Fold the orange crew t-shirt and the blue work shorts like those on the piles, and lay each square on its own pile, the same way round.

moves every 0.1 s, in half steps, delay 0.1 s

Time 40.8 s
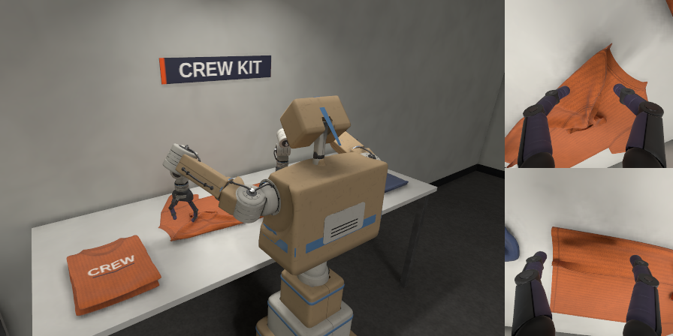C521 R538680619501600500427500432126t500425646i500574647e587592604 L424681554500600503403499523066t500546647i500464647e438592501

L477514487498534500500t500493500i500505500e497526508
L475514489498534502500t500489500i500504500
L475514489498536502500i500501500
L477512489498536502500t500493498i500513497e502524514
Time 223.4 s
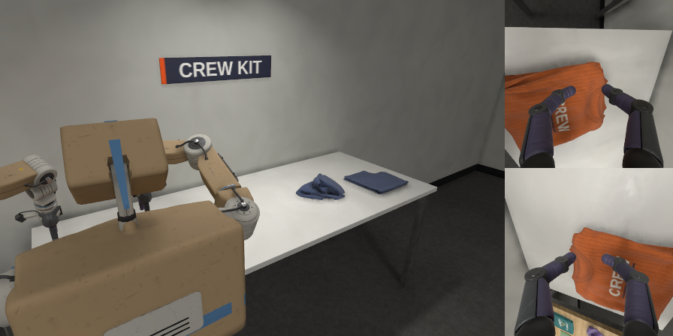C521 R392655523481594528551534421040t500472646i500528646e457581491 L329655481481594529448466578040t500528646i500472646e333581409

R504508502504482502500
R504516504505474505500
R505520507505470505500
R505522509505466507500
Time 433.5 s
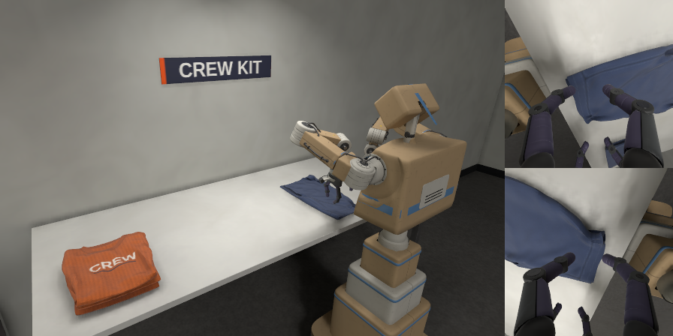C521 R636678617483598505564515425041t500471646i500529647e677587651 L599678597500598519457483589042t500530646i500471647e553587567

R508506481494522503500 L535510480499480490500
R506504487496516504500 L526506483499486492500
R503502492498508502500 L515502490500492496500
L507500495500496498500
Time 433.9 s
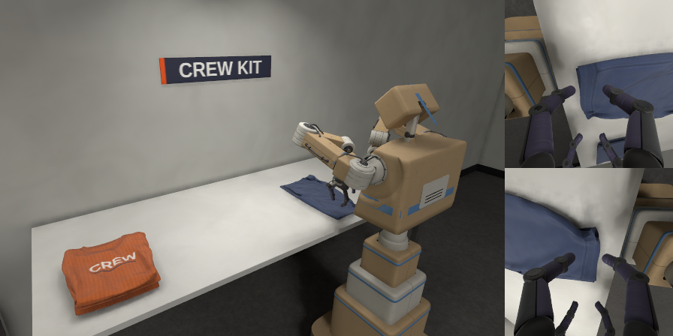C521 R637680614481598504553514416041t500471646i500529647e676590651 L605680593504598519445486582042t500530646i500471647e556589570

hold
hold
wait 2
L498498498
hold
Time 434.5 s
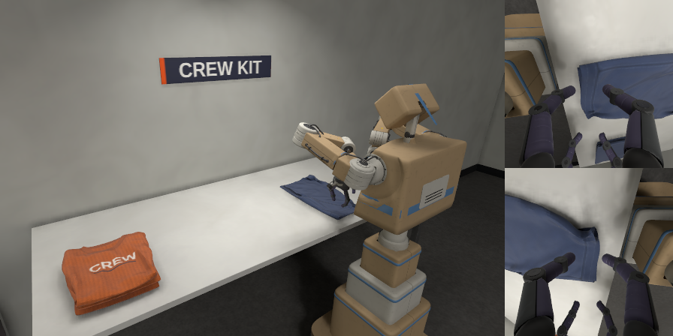C521 R637680614481598504553513416041t500471646i500529647e676590651 L606680593504598519444486582042t500530646i500471647e556590570

hold
hold
R500508498 L504508500500500498500t500499500
R500522498498500502500 L506520503500500496500
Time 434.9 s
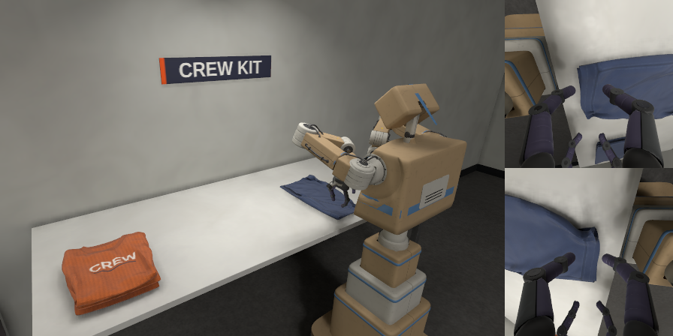C521 R637680614481598504553514416041t500471646i500529647e676590651 L605680593504598519444486582042t500530646i500471647e556590570

R498536498496500504500 L505536505501500494500
R498544500493500505500e509542513 L507544507503500492500
R498550498493498505500 L505548505503502492500
R500550498493498505500 L504548500503502494500
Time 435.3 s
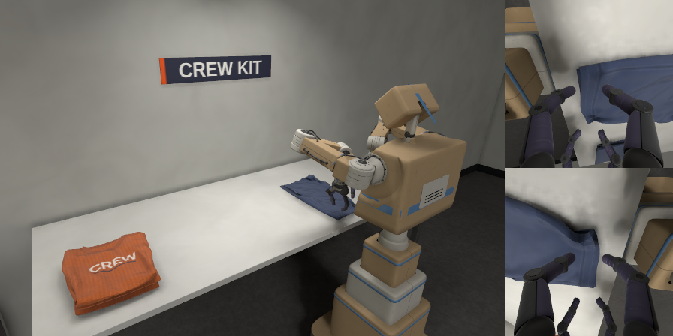C521 R636688614479598500552512416041t500471646i500529647e677596653 L607688595509598520444488582041t500529646i500471647e554596571

R502544498 L502546498500500496500
R502540498 L502540498
R502530498 L500530498
R502522498 L500522498
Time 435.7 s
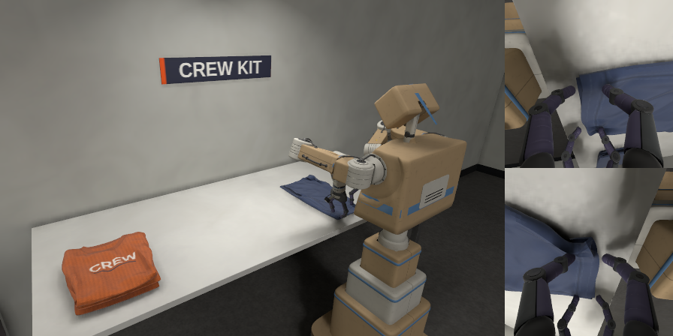C521 R636698614477597498553510416041t500471646i500529647e678606655 L607698595511597520444490582041t500529646i500471647e553606571

R500510498
L502502498
Rt500501500
hold
Rt500501501
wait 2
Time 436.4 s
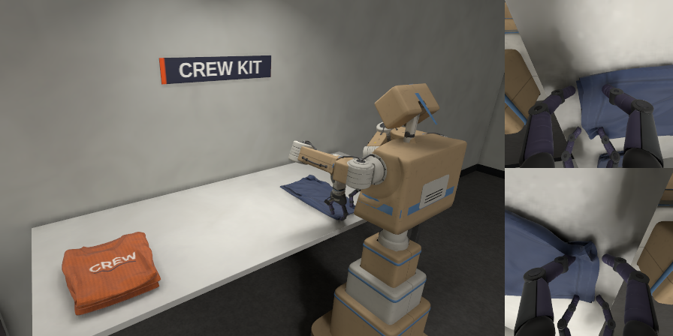C521 R636700614477597498553511416041t500471646i500529647e678608655 L607700595511597520444490582041t500529646i500471647e553609571

R500498498
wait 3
R500498498t500500499 L500500498
R500500498
L502502498
R500500498 L502502500
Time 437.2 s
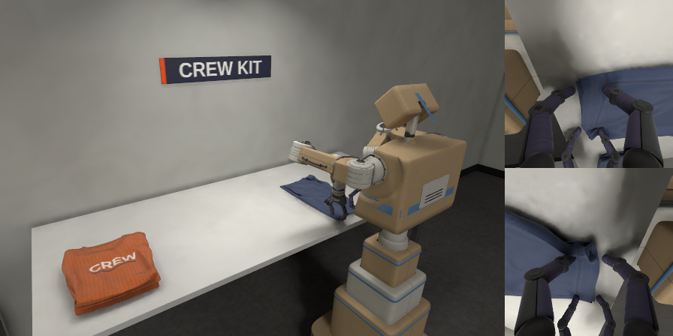C521 R636700614477597498553511416041t500471646i500529647e678609655 L607700595511597520444490582041t500529646i500471647e553609571

R500500498t500499500 L502502500
R500500498
R500500498
hold
R500502498 Li500500501
Rt500501501
hold
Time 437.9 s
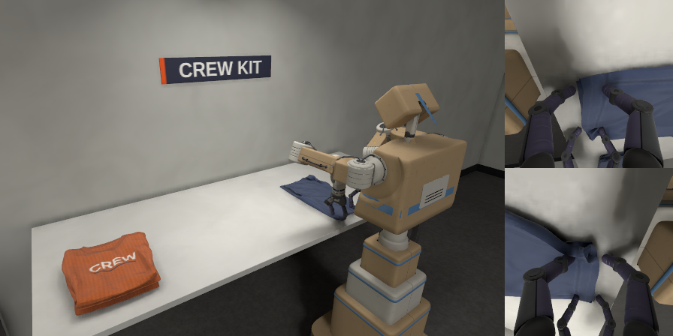C521 R636701614477597498553510416041t500470646i500528646e678609655 L607701595511597519444490582040t500529646i500472646e553609571

R500500500i500501501
Li500499501
hold
Rt500507500i500496501 Lt500495500i500504501
R500500500 L500502502
R498500502t500507499 Lt500495500i500505500
R498502504t500507499i500495500 L498500504t500495500i500505500
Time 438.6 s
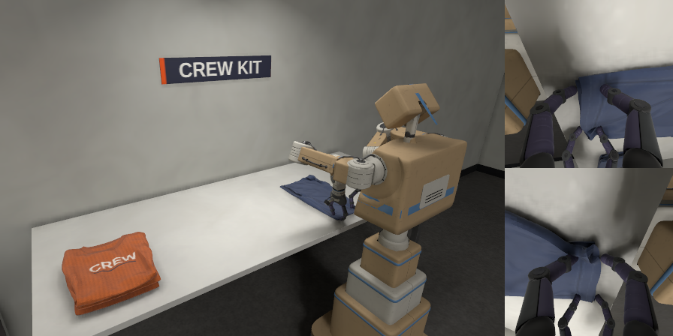C521 R636700614477597497553510416033t500476647i500526647e678609655 L607701595511597519444490582035t500525646i500474647e553609571

R498502504t500507499i500495500 L496500504502500500500t500495500i500505500
R500500502i500495500 L498500504t500495500i500505500
R500500502t500505500i500495500 L498500502t500495500i500505500
R500500502t500505500i500495500 L498500502t500494500i500505500
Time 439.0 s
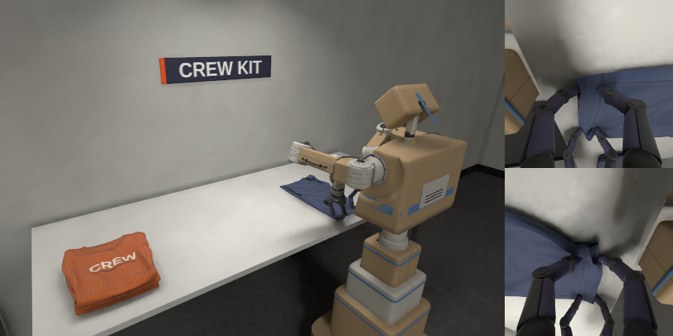C521 R635701615477597498553510416024t500482646i500522647e679609656 L607701596512597520444490582025t500520646i500478646e552609570

R500500502t500505500i500495500 L498502502t500494500i500505500
R500500502t500506500i500495500 L500500502t500494499i500505500
R500500502t500506500i500494500 L498500502t500493499i500505500
R500502502t500501500i500494500 L498502502t500493499i500505500
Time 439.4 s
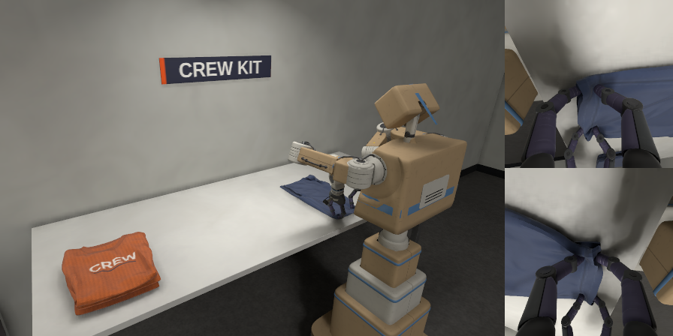C521 R634700615477597498553511416016t500486647i500519647e679609656 L606701597512597520444490582017t500516647i500482647e552609570

R500502502t500500499i500493499 L498502502i500506500
R500502502i500493499 L498502502t500499500
R498500504i500492499 L498502504t500494498i500508497
L498502502t500483492i500524489
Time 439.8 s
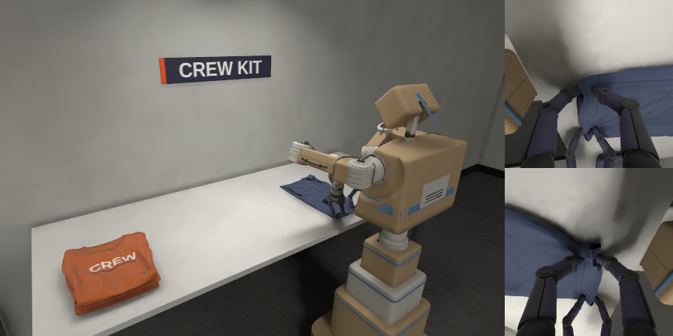C521 R634701616477597498553511416014t500485646i500515647e679609656 L606701597512597520444490582013t500513647i500483648e551609570

R500502502t500507498i500490496 Lt500473485i500537478
Rt500518492i500475487 Lt500473484i500538476
Rt500527486i500463476
R502500498t500528484i500463475
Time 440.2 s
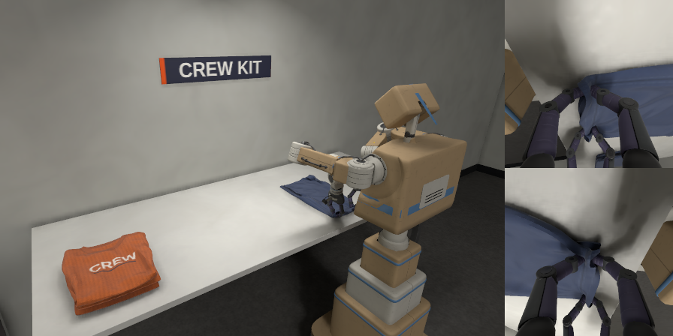C521 R634701616477597498553511416004t500488645i500509645e679609656 L605701598511597521444489582003t500508644i500489645e551609570

Li500535478
Ri500466477
hold
R502502496
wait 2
R502490498 L500492496
R502478500 L498478496
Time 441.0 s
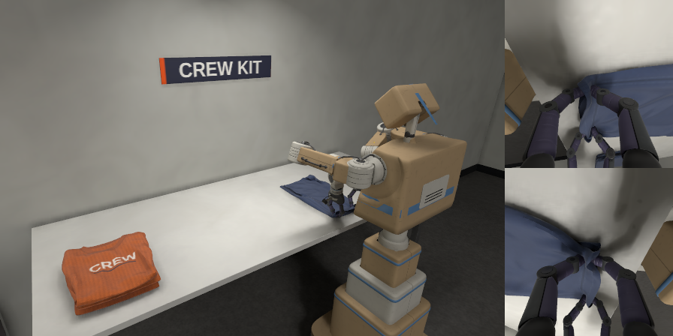C521 R634700616477597498553511416002t500489645i500508644e679609656 L605701598511597521444489582002t500508644i500489645e551609570

R502462502 L498462498498500500500
R502452502500500498500 L498452500t500481489i500529484
R500446502 L498446502t500486493i500521490
R498446504 L498446502t500490495i500516493
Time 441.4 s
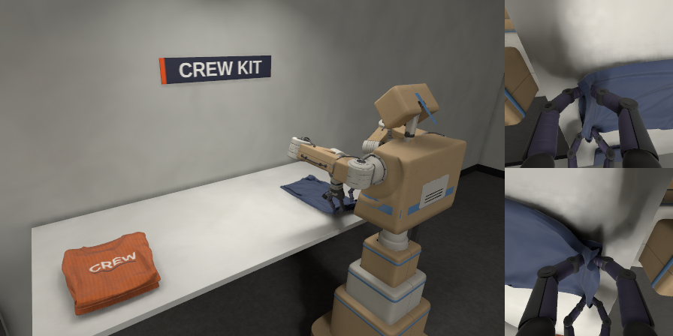C521 R634693617477597498553511416002t500490645i500508644e680604656 L605693598512597520444490582002t500507644i500488645e551604569

R498446504500502500500 L498446502502500502500
R498446504502502500500 L500446502
R498446504 L498446502502498502500
R498446502502500502500 L498446504
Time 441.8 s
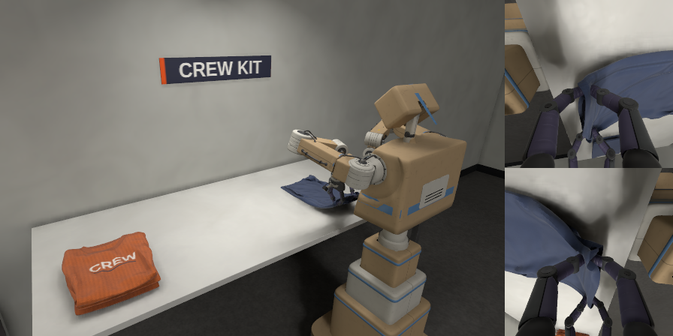C521 R633682618477597499552511415002t500490645i500508644e682595656 L604682599511597521444488582003t500508645i500488646e551596568

R498450504502500502500 L498448504
R498456504 L498454504502500500500
R498464502502500500500 L498464502
R500474500 L500474502
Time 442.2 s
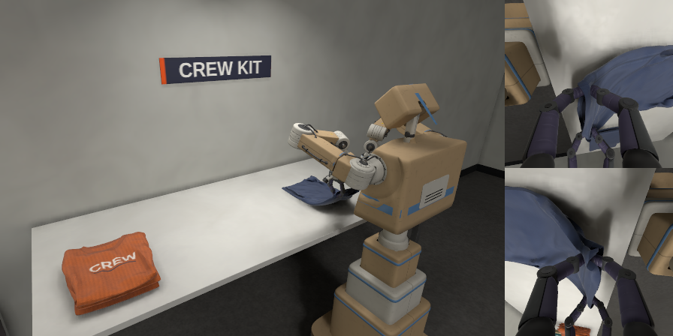C521 R632673619476597500552512415002t500490645i500508644e684588655 L603673600510597522443487581003t500508645i500488646e550589566

R500484500 L500486500500500502500
hold
Lt500488494i500519491
Lt500485493i500523489
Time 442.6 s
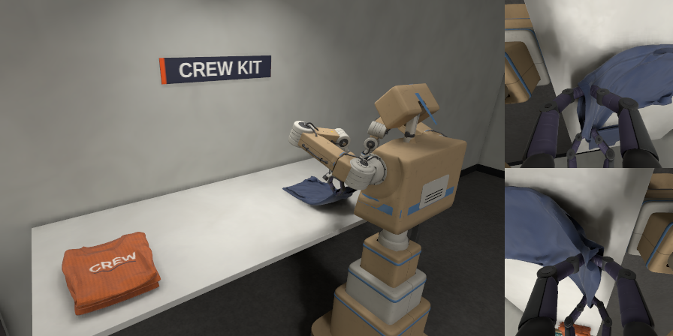C521 R632671620476597500552513416002t500490645i500508644e685586655 L603671601509597522443487581003t500508645i500488645e551587565

Lt500483491i500526486
R500492498 L500492498t500479488i500531481
R498478500e506482497 L500478500502500500500t500477486i500535478
R497460506502500502500 L498460504t500475485i500536477
R495442507 L495442507502500500500e500460480
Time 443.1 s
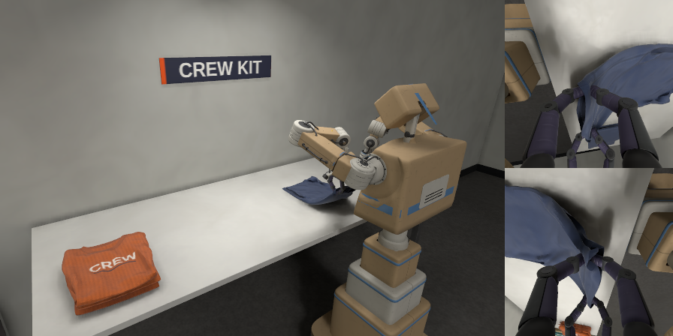C521 R632668620476597500552513416002t500490645i500508644e685585654 L603668601509597523443486581002t500507644i500488645e551586564

R493434509502502502500 L493432511502500500500
R493426511504502502500 L490424513504500502500t500476485
R493430511 L491428511e507448471
R493434509e520462484 L493434509e512446469
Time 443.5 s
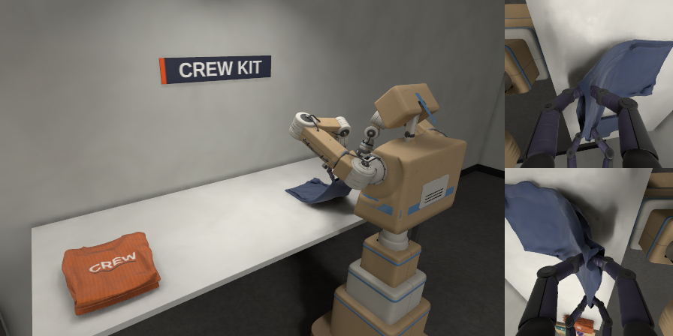C521 R630655623474597502551516415002t500490645i500508644e689576652 L601655604509597525443484581002t500507644i500488645e551577560

R495444507502500500500e518460482 L495444507502498500500e509460475
R495456505e516464482 L497456506
R498470504e512476487 L498470504502500500500
R500484502 L498484500
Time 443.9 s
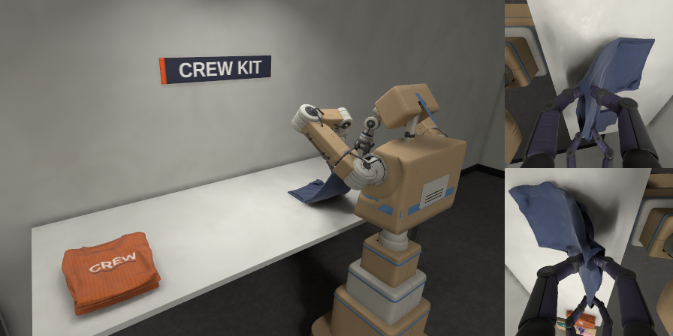C521 R629645624474596503551517416002t500490645i500508644e693568649 L600645605508596526443483580002t500507644i500488645e553568555

hold
hold
L502498498
hold
hold
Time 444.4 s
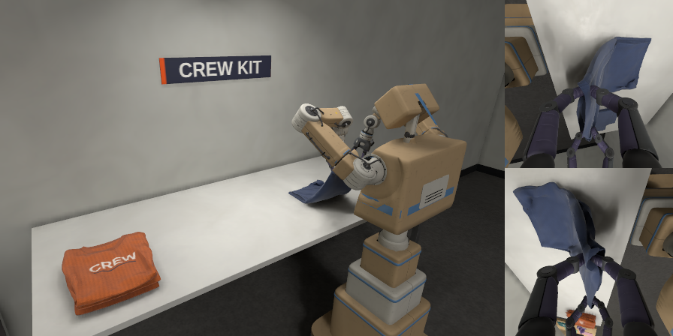C521 R629644625474596503551517416002t500490645i500508644e694567648 L600644606508596526443483580002t500507644i500488645e553568554

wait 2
B502500501
B509500501
B519500500
R498498502500500502500 B527499500
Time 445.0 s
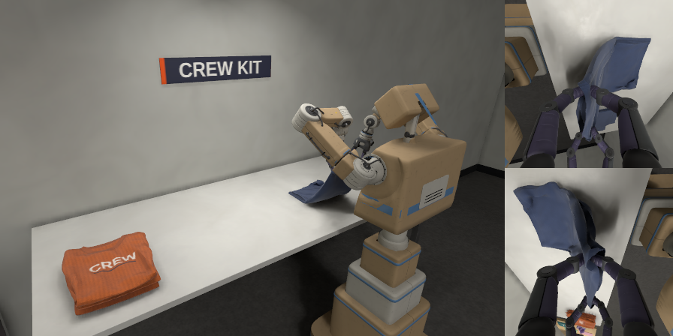C521 R628644625474596503551517416002t500490645i500508644e693567649 L599644606508596526443483580002t500507644i500488645e552568555

B529499500
Ri500466478 B525500500
B516500500
hold
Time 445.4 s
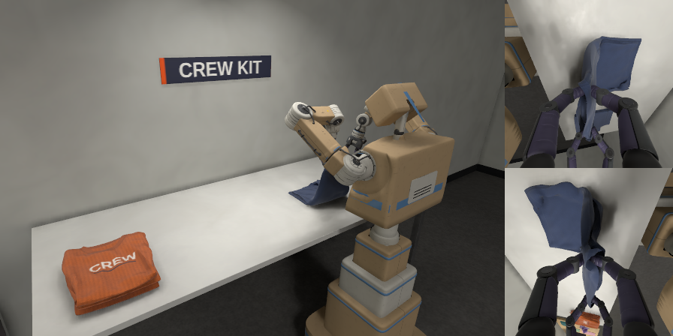C521 R622644636473596503551517416002t500490645i500508644e688567658 L593644617508596525443484580002t500507644i500488645e546568564

hold
hold
hold
hold
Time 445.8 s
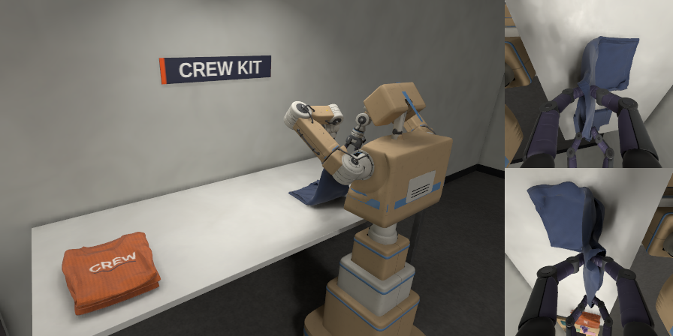C521 R621643636473596503551517416002t500489645i500508644e687567659 L593643617508596526443483580002t500507644i500488645e546567565

hold
hold
hold
hold
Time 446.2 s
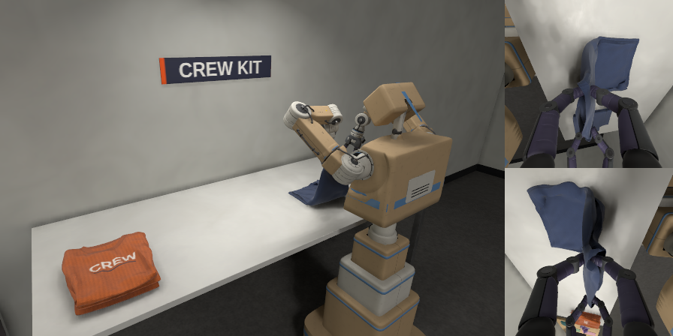C521 R621644636473596503551517416002t500489645i500508644e687567659 L592644617508596526443483580002t500507644i500488645e546568565

R493498511 L493498511
R485498526502500500500 L483498524502498502500
R475498541504500502500 L475498537
R468496549504498502500 L470496547504498502500
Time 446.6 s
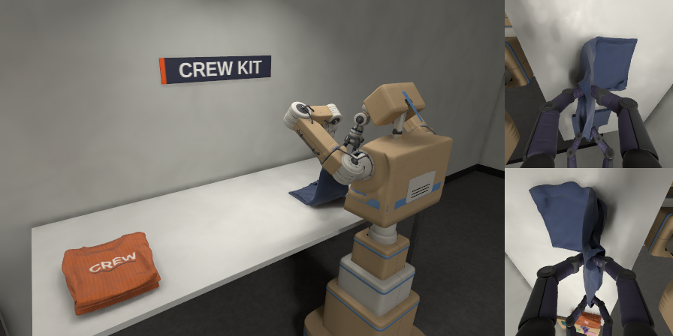C521 R620644639473596503551517416002t500489645i500508644e686568660 L591644620508596526443483580002t500507644i500488645e546568566

R466496552504498502500 L466496552506498503500
R465498554506500503500 L464498552505496505500
R465502554508502503500 L466500552505496505500
R465504554507502505500 L466504552507498505500
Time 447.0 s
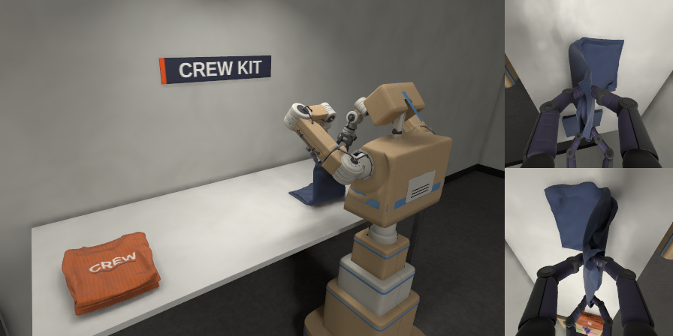C521 R612644650472596505552520417002t500489645i500508644e684570660 L584644630506596528442480579002t500507644i500488645e547570569

R465508554507502505500 L465508554507500505500
R465512554505502505500 L463514554507498505500
R466516552505502505500 L464516552507498505500
R468518551507502505500 L466518550507498505500
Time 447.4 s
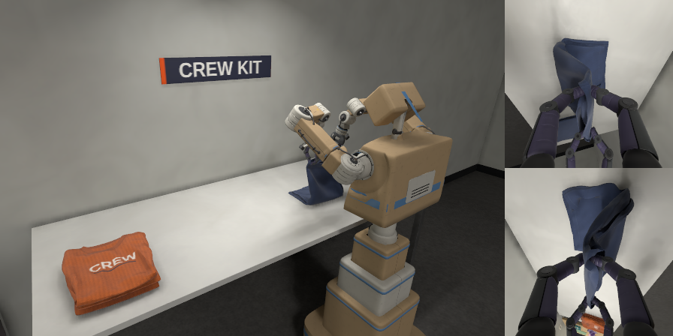C521 R605646661470595509550524417002t500489645i500508644e680573660 L576646642502595531441476577002t500507644i500488645e549573573

R468522549507502505500 L466520548507498505500
R468524549507502505500e474522499 L468524549507498505500
R470528547507502505500e474524499 L468528547507498505500
R468532547507500507500e472526499 L470534547507498505500
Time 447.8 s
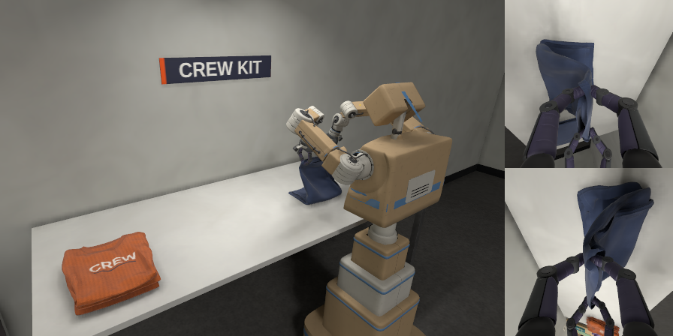C521 R598651672468594513549528417002t500489645i500508644e675577661 L569651653500594535441471576002t500507644i500488645e551577577

R471538543507502507500e474532501 L471538543507498505500
R473542541507502505500e473542503 L473542541508498503500
R475546537507502505500e473544503 L475544537508498503500
R476548535507502505500 L476548535507498505500
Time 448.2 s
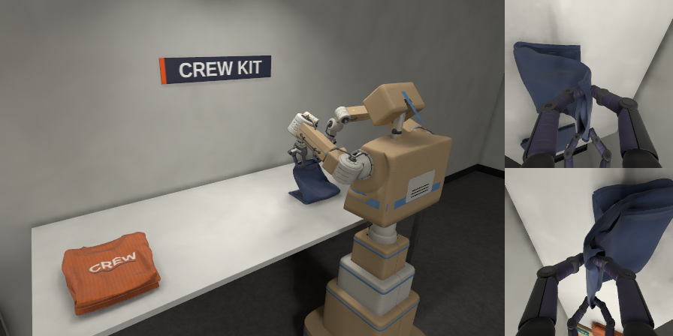C521 R591659682465592517547533418002t500489645i500507644e669583661 L563659662497592539441467574002t500507644i500488645e553584582

R480550532507502505500 L480550532507498505500
R483552528505502505500 L481554528
R485550522 L485550522506500503500
R488546519504500502500 L488546519506500503500
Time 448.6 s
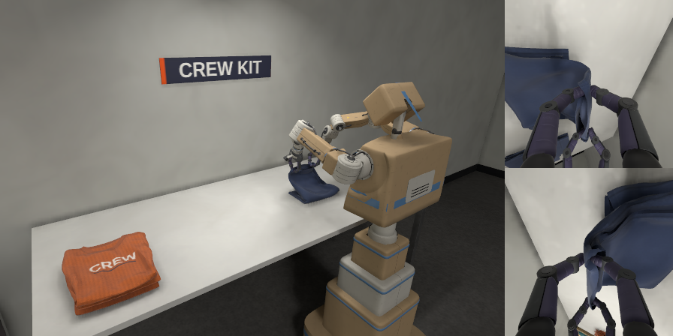C521 R587670689463591521546537419002t500489645i500507644e665591661 L558670670494591542441463572002t500507644i500489645e556592587

R491538511504500502500 L493538511
R495526507 L495528505504498502500
R500512502 L498512502
R502502498502500502500
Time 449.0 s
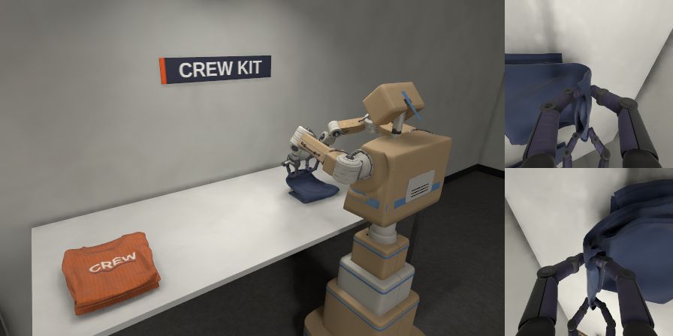C521 R584678693462590522545539420002t500489645i500507644e662598660 L556678673493590544442461571002t500507644i500489645e557599589

hold
R502496496
hold
hold
R498504502502502500500 L496506500
